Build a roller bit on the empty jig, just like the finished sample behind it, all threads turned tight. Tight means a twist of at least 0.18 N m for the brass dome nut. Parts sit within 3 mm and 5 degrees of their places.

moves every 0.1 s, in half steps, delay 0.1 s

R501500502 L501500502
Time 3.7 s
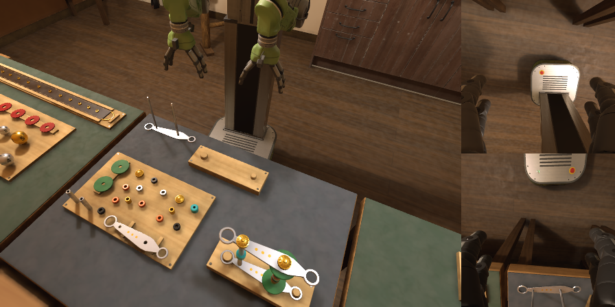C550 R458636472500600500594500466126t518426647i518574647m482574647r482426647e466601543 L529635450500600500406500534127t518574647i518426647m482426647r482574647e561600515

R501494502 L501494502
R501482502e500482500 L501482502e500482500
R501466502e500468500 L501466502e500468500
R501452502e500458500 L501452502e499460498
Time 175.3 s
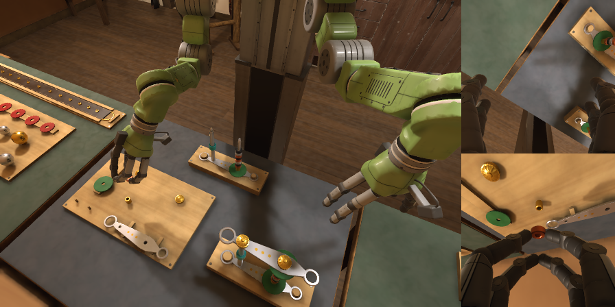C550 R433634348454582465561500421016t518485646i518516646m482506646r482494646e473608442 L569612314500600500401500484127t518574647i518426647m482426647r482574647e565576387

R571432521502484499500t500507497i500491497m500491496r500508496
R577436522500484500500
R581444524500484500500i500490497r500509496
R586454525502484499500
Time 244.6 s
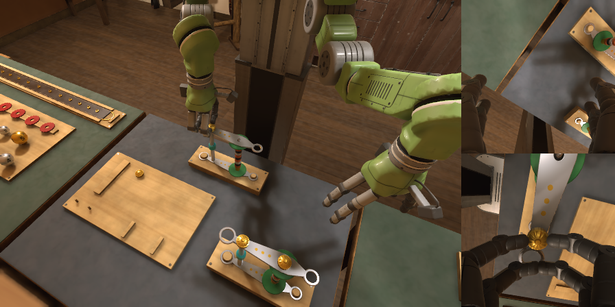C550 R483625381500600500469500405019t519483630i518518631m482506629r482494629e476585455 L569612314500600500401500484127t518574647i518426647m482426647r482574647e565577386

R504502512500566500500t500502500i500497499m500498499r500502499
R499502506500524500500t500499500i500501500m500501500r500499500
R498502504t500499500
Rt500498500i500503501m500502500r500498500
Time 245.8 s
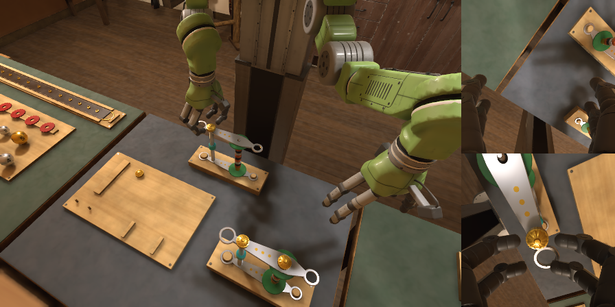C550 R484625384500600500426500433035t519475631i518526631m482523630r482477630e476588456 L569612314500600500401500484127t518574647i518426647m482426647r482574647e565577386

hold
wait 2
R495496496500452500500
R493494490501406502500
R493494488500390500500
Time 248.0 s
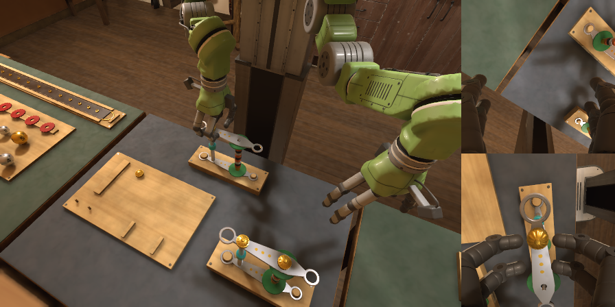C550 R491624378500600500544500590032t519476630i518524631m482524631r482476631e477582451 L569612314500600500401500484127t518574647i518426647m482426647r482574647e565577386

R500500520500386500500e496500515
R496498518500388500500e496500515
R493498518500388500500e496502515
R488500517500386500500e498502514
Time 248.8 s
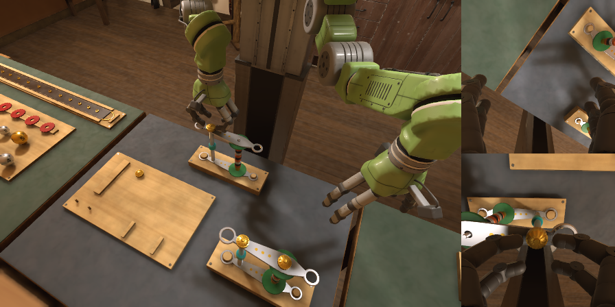C550 R488624384500600500405500532032t519476630i518524631m482524631r482476631e475583458 L569612314500600500401500484127t518574647i518426647m482426647r482574647e565577386

R486504501500396500500t500502500i500497500m500497499r500503499e501494504
R491504502500434500500t500505500i500495500m500495499r500505499
R494502502500476500500i500495500m500495500r500505500
Ri500495500m500495500r500505500
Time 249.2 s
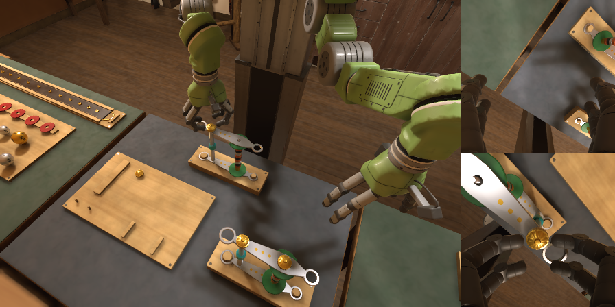C550 R485625385500600500408500462026t519479630i518521631m482521630r482479630e475581458 L569612314500600500401500484127t518574647i518426647m482426647r482574647e565577386

Rt500498500i500495500m500495500r500505500
Ri500495500m500495500r500505500
Ri500501500m500495500r500505500
Rm500495500r500505500
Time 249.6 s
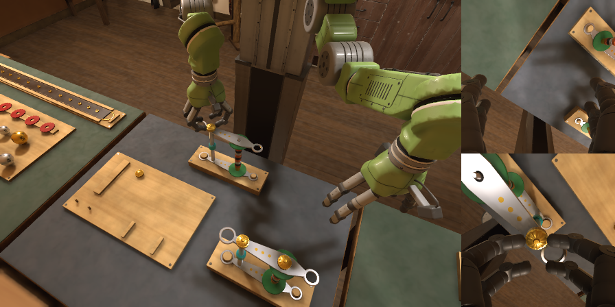C550 R485625384500600500408500462023t519478630i518518631m482516630r482484630e475581458 L569612314500600500401500484127t518574647i518426647m482426647r482574647e565577386

Rm500495500r500505500
R502500503m500495500r500505500
Rm500495500r500505500
Rm500495500r500505500
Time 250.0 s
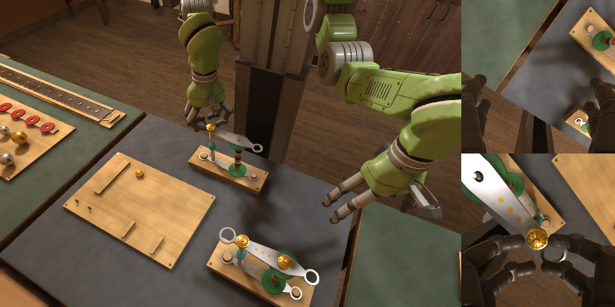C550 R485625384500600500408500462026t519478630i518519631m482510631r482490630e475581458 L569612314500600500401500484127t518574647i518426647m482426647r482574647e565577386

Ri500499500m500495500r500505500
Rt500505499i500496498m500498498r500502498
Rt500508498i500492497m500495496r500505496
Rt500509497i500490495m500492494r500507494
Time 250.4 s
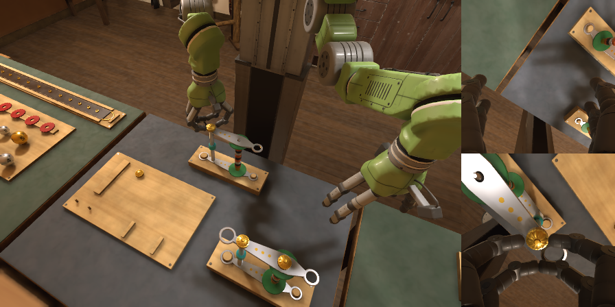C550 R485625384500600500408500462024t519479630i518519631m482507631r482493631e475582458 L569612314500600500401500484127t518574647i518426647m482426647r482574647e565577386

R501498502500508500500m500493495
R506498505500548500500t500508498i500489496m500491496r500509496
R514500505500588500500
R516502501500608500500t500507497
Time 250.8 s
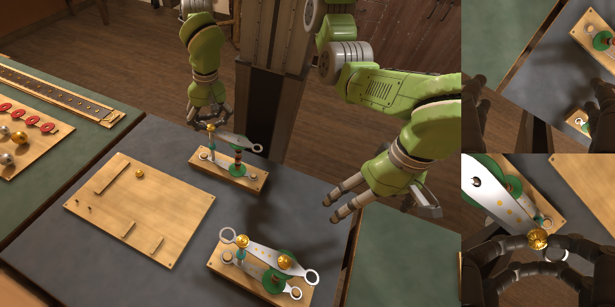C550 R486625385500600500401500485019t519482630i518517630m482506630r482494630e475583458 L569612314500600500401500484127t518574647i518426647m482426647r482574647e565577386

R516502498500612500500e501514492
R515502496500614500500e501500492 Le500502500
R512502493500614500500e502498489
R510502490500614500500e502502483
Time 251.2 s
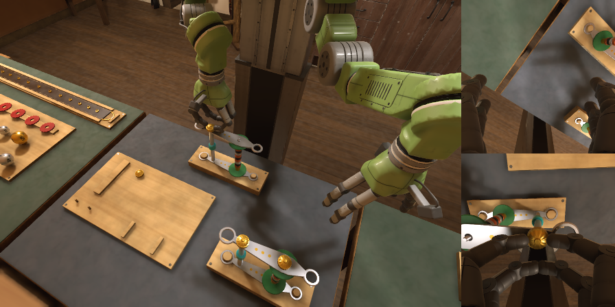C550 R490625384500600500416500555019t519482631i518517631m482506630r482494630e476585456 L569612314500600500401500484127t518574647i518426647m482426647r482574647e565577386

R506502488502612499500e502500483
R503502488500612497500e504500485
R499502486500614500500
R496502485500614500500
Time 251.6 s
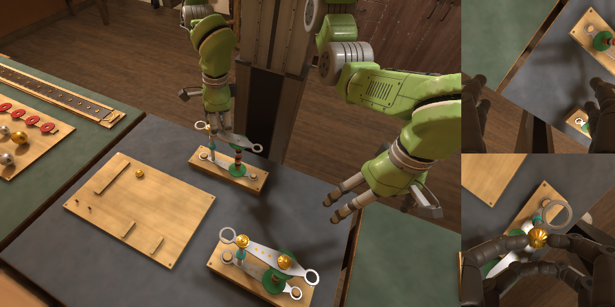C550 R492625381500600500486500599019t519482631i518517631m482506630r482494630e476585453 L569612314500600500401500484127t518574647i518426647m482426647r482574647e565577386

R492502486500614500500
R489502488499612498500
R486502491499612498500
R482502493500614500500
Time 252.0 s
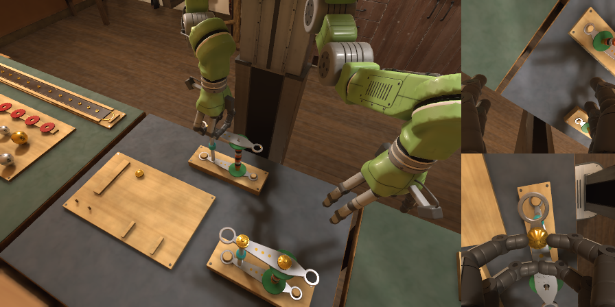C550 R491625377500600500565500576019t519482630i518517631m482506630r482494630e477589449 L569612314500600500401500484127t518574647i518426647m482426647r482574647e565577386

R482502496500614500500
R480502500500612500500
R481502504500612500500
R482502509500612500500
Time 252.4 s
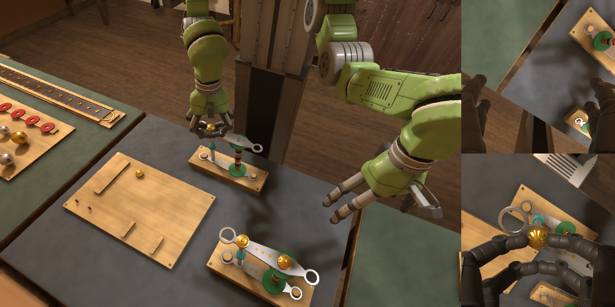C550 R487625376500600500600500501019t519483630i518517631m482506630r482494630e477590447 L569612314500600500401500484127t518574647i518426647m482426647r482574647e565577386

R483502510499612498500
R484502515500612500500
R488502517500612500500
R492502519500612500500
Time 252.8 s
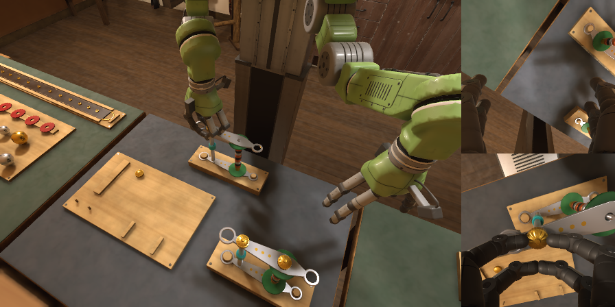C550 R484625377500600500567500426019t519483630i518518631m482506630r482494630e476590449 L569612314500600500401500484127t518574647i518426647m482426647r482574647e565577386

R493502520500614500500
R498502521500614500500
R501502522500612500500
R504502519500612500500
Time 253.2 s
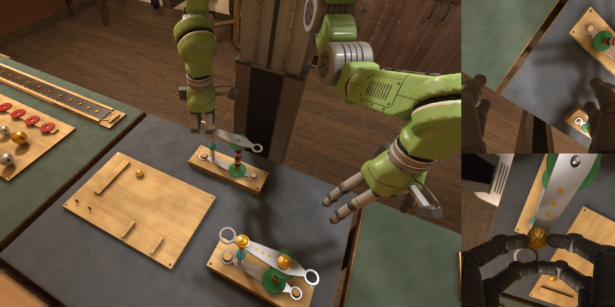C550 R483625381500600500488500401019t519482630i518517631m482506630r482494630e476590452 L569612314500600500401500484127t518574647i518426647m482426647r482574647e565577386

R508502517500606500500t500505497i500492496m500493496r500507496
R506502511500566500500t500502499i500497499m500498499r500502499
R502502506500524500500t500499500i500501500m500501500r500499500
Rt500499500
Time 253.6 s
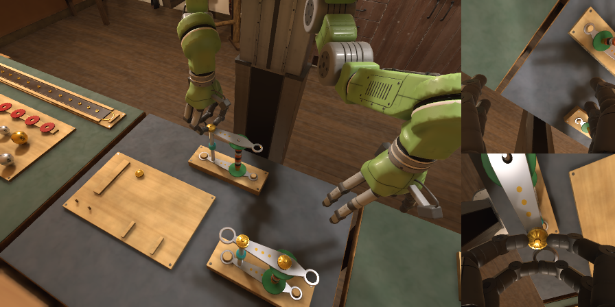C550 R484625383500600500427500431019t519482630i518517631m482506630r482494630e476591455 L569612314500600500401500484127t518574647i518426647m482426647r482574647e565577386

Rt500498500i500503500m500502500r500498500
Rt500497500i500503500m500502499r500498499
Rt500494501i500506500m500507500r500493500
Rt500491500i500509500m500516500r500484500
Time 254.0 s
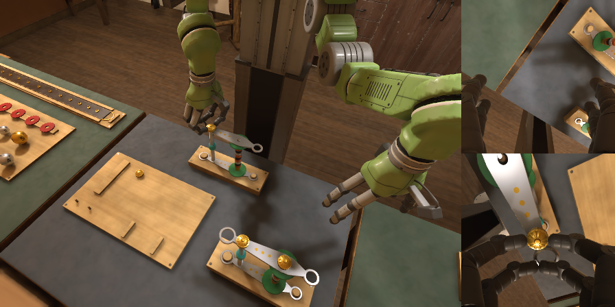C550 R484625384500600500426500433024t519480630i518520631m482508630r482492630e476591455 L569612314500600500401500484127t518574647i518426647m482426647r482574647e565577386

Rt500495501i500506500
Rt499500500i500502500
Rt500503500i500498500
hold
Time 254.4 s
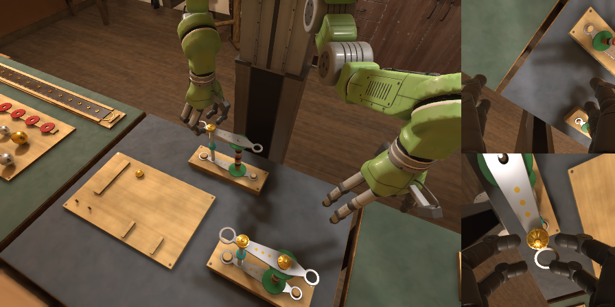C550 R484625384500600500426500433037t519474631i518527631m482522631r482478630e476591455 L569612314500600500401500484127t518574647i518426647m482426647r482574647e565577386

Ri500498500
hold
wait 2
R495496496500452500500
R490492490501402502500
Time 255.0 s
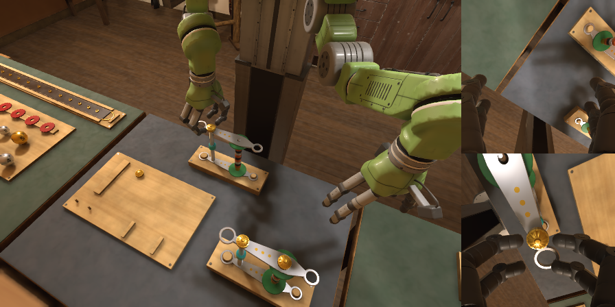C550 R484625384500600500426500433032t519476631i518524631m482524631r482476630e476591455 L569612314500600500401500484127t518574647i518426647m482426647r482574647e565577386

R490494487500384500500
R495498486500382500500
R501498484498384501500
R504498485500384500500
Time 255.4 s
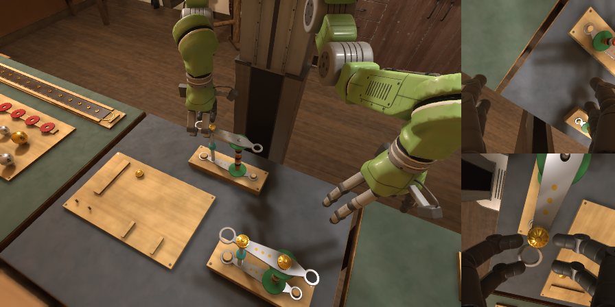C550 R482624381500600500497500400032t519476631i518524631m482524631r482476630e476586453 L569612314500600500401500484127t518574647i518426647m482426647r482574647e565577386

R508500487500382500500
R512500489500382500500
R514498492500384500500
R514498495499384498500e502490493
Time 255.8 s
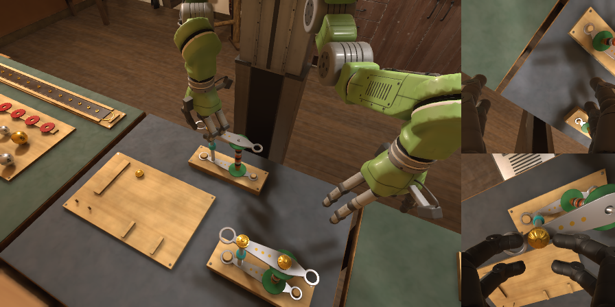C550 R484624377500600501582501443032t519476631i518524631m482524631r482476630e476581450 L569612314500600500401500484127t518574647i518426647m482426647r482574647e565577386

R516498498499384498500e502500496
R517500502500384500500e502502496
R518500507498382501500e501500502
R516498511500382500500e501502504
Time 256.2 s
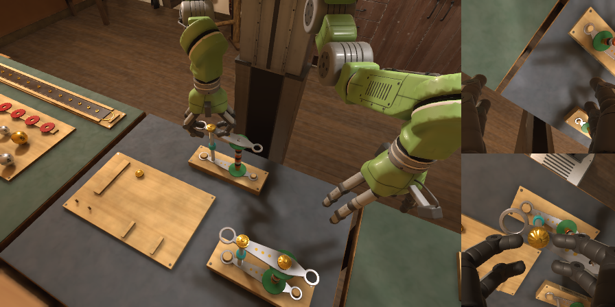C550 R488624376500600500599500516032t519476631i518524631m482524631r482476630e477580450 L569612314500600500401500484127t518574647i518426647m482426647r482574647e565577386

R512498513500384500500e500502507
R511500514500384500500e500502510
R509500518500382500500e498500514
R504498519500382500500e496500515
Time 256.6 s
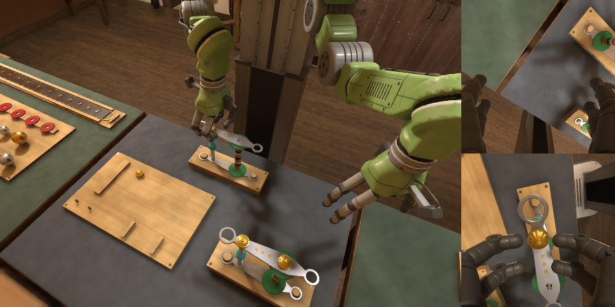C550 R491624378500600500551500586032t519476631i518524631m482524631r482476630e477581451 L569612314500600500401500484127t518574647i518426647m482426647r482574647e565577386

R500498520500384500500e496500515
R496500521500384500500e496504515
R492500519500384500500e496504515
R490500517500384500500e498502514
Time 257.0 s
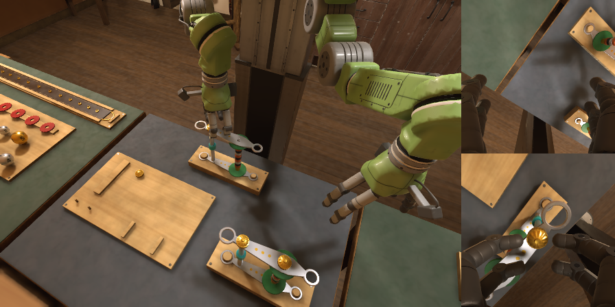C550 R491624382500600500465500594032t519476631i518524631m482524631r482476630e476581455 L569612314500600500401500484127t518574647i518426647m482426647r482574647e565577386

R486498515500382500500e497500512
R484500512500384500500e497500510
R483506508500384500500e499502506
R482508503500390500500t500502500i500497500m500497500r500503500e499500506
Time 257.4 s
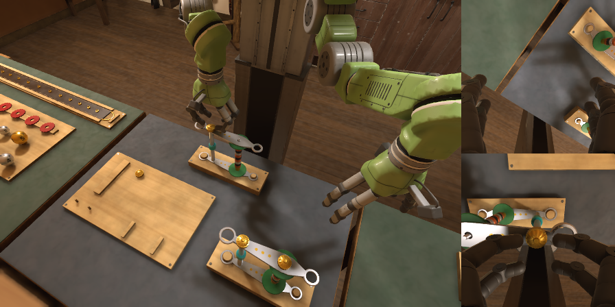C550 R488624385500600500406500533032t519476631i518524631m482524631r482476630e475581458 L569612314500600500401500484127t518574647i518426647m482426647r482574647e565577386

R490504503500432500500t500505500i500495500m500495500r500505500e500498503
R497500502498476501500i500495500
R500500503i500495500m500495500r500505500
R500500503500500500500t500498500i500495500m500495500r500505500
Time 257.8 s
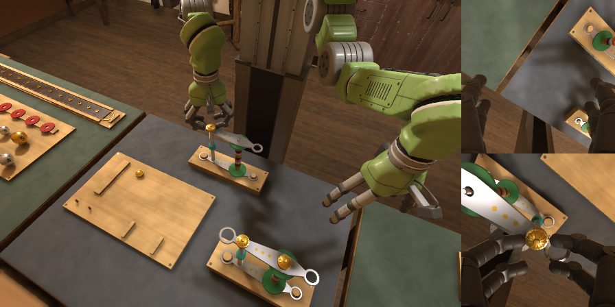C550 R486625385500600500402500481024t519480631i518520631m482520631r482480630e475581459 L569612314500600500401500484127t518574647i518426647m482426647r482574647e565577386

Ri500495500m500495500r500505500
Ri500500499m500495500r500505500
Rm500495500r500505500
Ri500501500m500495500r500505500
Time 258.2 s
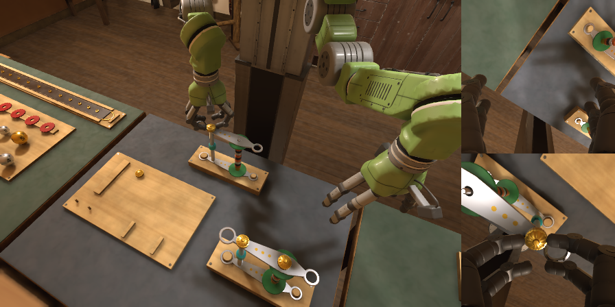C550 R486626385500600500402500482023t519478631i518517631m482515631r482485630e475581459 L569612314500600500401500484127t518574647i518426647m482426647r482574647e565577386

Rm500495500r500505500
Rm500495500r500505500
Rm500495500r500505500
Rm500495500r500505500
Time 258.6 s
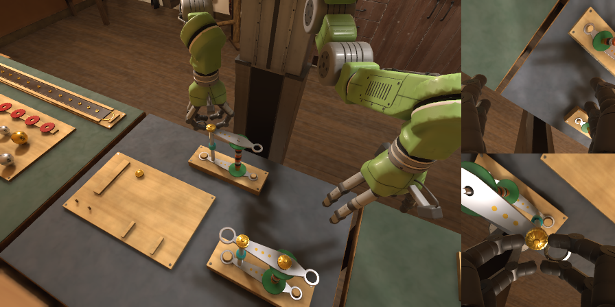C550 R486626385500600500402500482025t519478631i518519631m482509631r482491631e475581459 L569612314500600500401500484127t518574647i518426647m482426647r482574647e565577386

Rt500508498i500493497m500495497r500505497
Rt500516493i500481489m500484488r500516488
Rt500522487i500472480m500475477r500525477
R501500502500506500500t499521486i500470478m500474476r500526476
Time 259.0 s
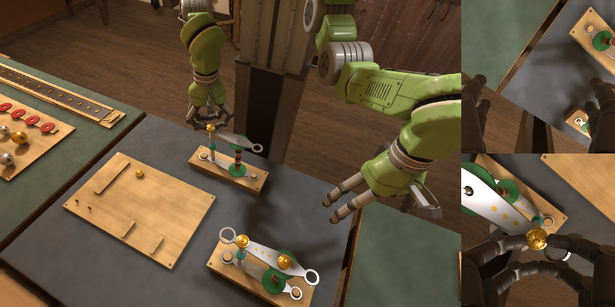C550 R486626385500600500402500482019t519482630i518517630m482506630r482494630e475581459 L569612314500600500401500484127t518574647i518426647m482426647r482574647e565577386

R507500502500542500500t499523486i500469477m500473477r500527477
R511502502500582500500i500468477
R514504499500600500500t498521485i500468476
R513504498500606500500i500467475
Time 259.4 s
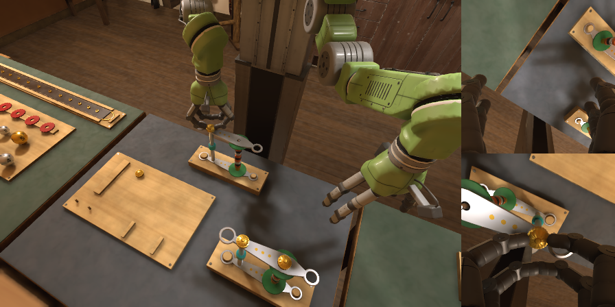C550 R488625385500600500401500512018t520484631i518518631m482505629r482495629e475583458 L569612314500600500401500484127t518574647i518426647m482426647r482574647e565577386

R511504494500606500500e502506489
R508504491502606499500e503496488
R506504491502604499500e502500486
R504504489500604500500e504504485
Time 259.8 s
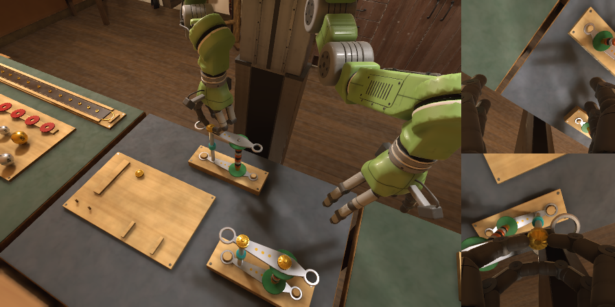C550 R491625383500600499438500579019t518483631i518518631m482505629r482495629e476585455 L569612314500600500401500484127t518574647i518426647m482426647r482574647e565577386

R502504489500604500500e503502488
R497504490502604499500e502500486
R494504489500604497500e502502486
R493504490500598500500e502502489
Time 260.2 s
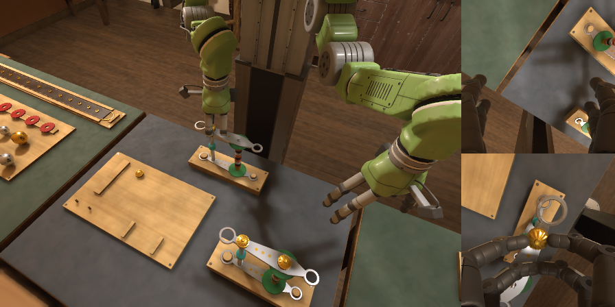C550 R492625380500600500511500599019t518483631i518518631m482505629r482495629e477585452 L569612314500600500401500484127t518574647i518426647m482426647r482574647e565577386

R492504496500562500500e501502494
hold
R496504505500504500500
hold
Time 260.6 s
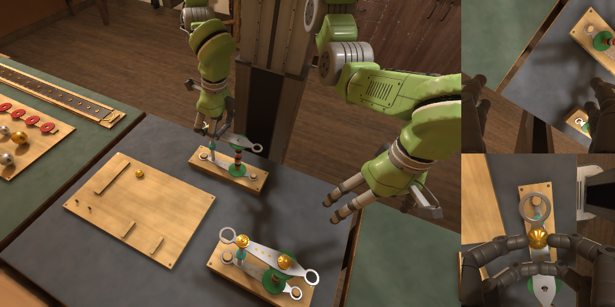C550 R491625378500600500554500584019t518483631i518518631m482505629r482495629e477585450 L569612314500600500401500484127t518574647i518426647m482426647r482574647e565577386

R495504504500508500500
R493504500499540498500e499504498
R490504497499570498500
R492504499500554500500
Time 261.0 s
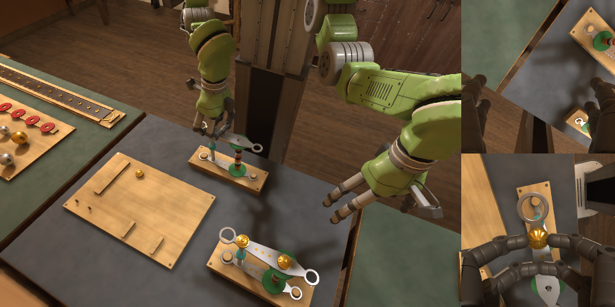C550 R491625377500600500565501576019t518483631i518518631m482505629r482495629e477585450 L569612314500600500401500484127t518574647i518426647m482426647r482574647e565577386

R494504502
R496504505500504500500
hold
R495504504500508500500e500496503
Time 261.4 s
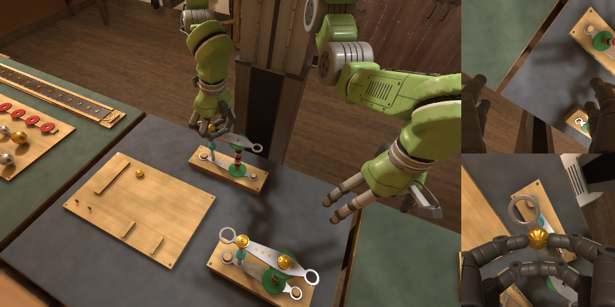C550 R490625376499600500581501559019t518483631i518518631m482505629r482495629e477586449 L569612314500600500401500484127t518574647i518426647m482426647r482574647e565577386

R491504502500542500500e498494501
R487502500499572498500e499500498
R488502501499554498500e500504500
R492504503500522500500e498504501
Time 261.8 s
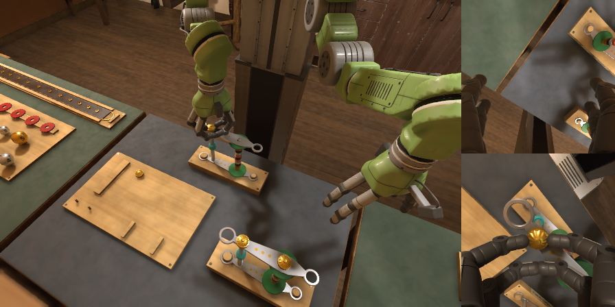C550 R489625376500600500594500534019t518483631i518518631m482505629r482495629e477585449 L569612314500600500401500484127t518574647i518426647m482426647r482574647e565577386

R496504505500504500500e498502501
Re500502503
hold
R496502505500506500500
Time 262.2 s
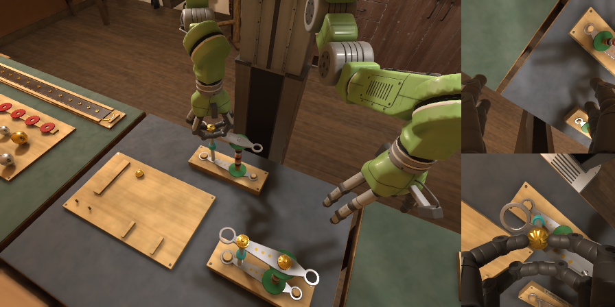C550 R488625376500600500597500525019t518483630i518518631m482505629r482495629e477585449 L569612314500600500401500484127t518574647i518426647m482426647r482574647e565577386

R491502504500542500500e498500501
R485504504500572500500e500502503
R488502504500554500500e500500503 Le500502500
R494502505500522500500
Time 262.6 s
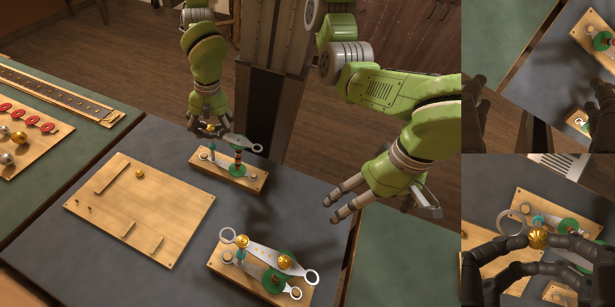C550 R487625376500600500600500492019t518483630i518518631m482505629r482495629e477585449 L569612314500600500401500484127t518574647i518426647m482426647r482574647e565577386

hold
hold
R492502506500540500500e499506506
R486502508500574500500e498508507
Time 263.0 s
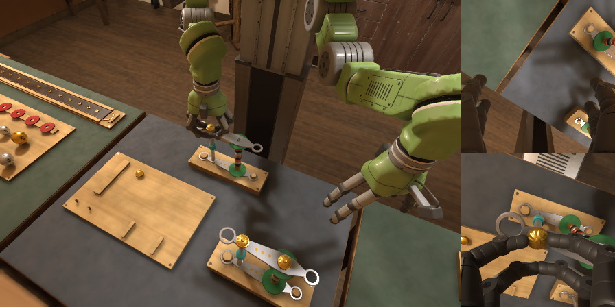C550 R486625376500600500599500484019t518483631i518518631m482505629r482495629e477585449 L569612314500600500401500484127t518574647i518426647m482426647r482574647e565577386

R489502508500556500500e499506506
R495502506500522500500e498504504
Re500502503
hold
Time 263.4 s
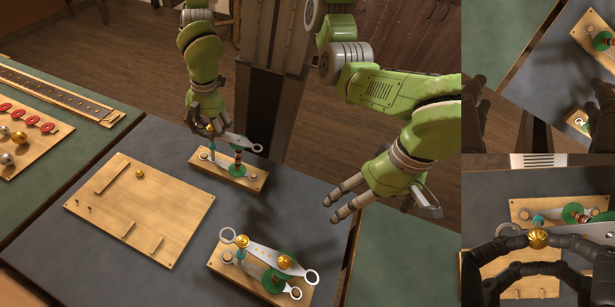C550 R485625376500600500588500453019t518483631i518518631m482505629r482495629e476586449 L569612314500600500401500484127t518574647i518426647m482426647r482574647e565577386

R496502505500506500500
R493502508500532500500
R492502509498554501500
R493502508498542501500
